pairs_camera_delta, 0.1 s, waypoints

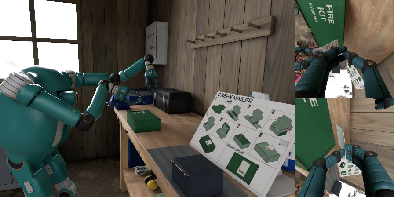R -49 13 1167, 92 40 6, 40 -92 -3, 0, tips 0 -6 145, 12 6 146, -12 6 146. L 36 -55 1277, 12 95 -28, 96 -3 29, 0, tips 0 4 144, 12 -4 146, -12 -3 146. Base. Camera 375, 1 -99 -16

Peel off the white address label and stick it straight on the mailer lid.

R: position x=-5 y=+1 z=+26 rotation rx=-0.2 ry=-0.2 rz=+0.7 thumb thumb_x=+0 thumb_y=+14 thumb_z=-7 index index_x=+0 index_y=-10 index_z=-5 middle middle_x=+0 middle_y=-12 middle_z=-6 | L: position x=+0 y=+0 z=+1 rotation rx=-0.5 ry=+0.8 rz=-0.1 thumb thumb_x=+0 thumb_y=-1 thumb_z=+0 index index_x=+0 index_y=+0 index_z=+0 middle middle_x=+0 middle_y=+0 middle_z=+0 | base forward=+0 left=+0 turn_left=+0.0
